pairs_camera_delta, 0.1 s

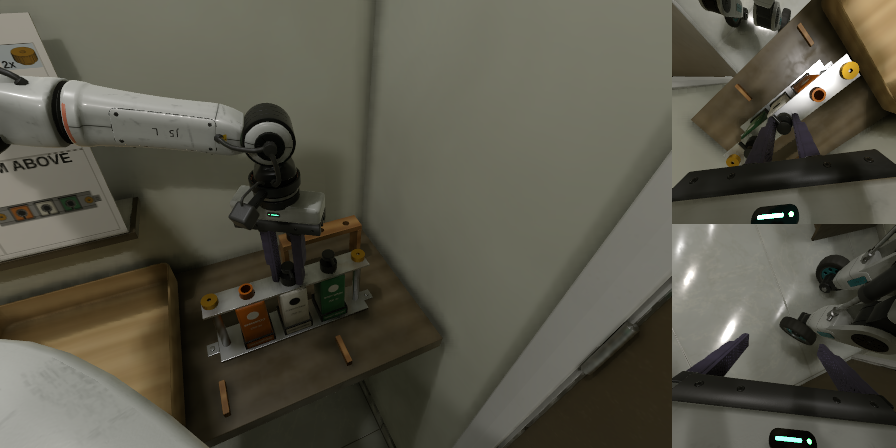R 160 953 243, -29 59 76, 11 -76 64, 128. L -83 88 560, 0 77 64, -99 -10 12, 30. Base. Head 32 40. Camera 1370, 0 -77 -64

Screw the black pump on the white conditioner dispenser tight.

R: position x=+0 y=+0 z=+0 | L: position x=+0 y=+1 z=+1 rotation rx=+0.0 ry=+0.1 rz=+0.1 grip=+18
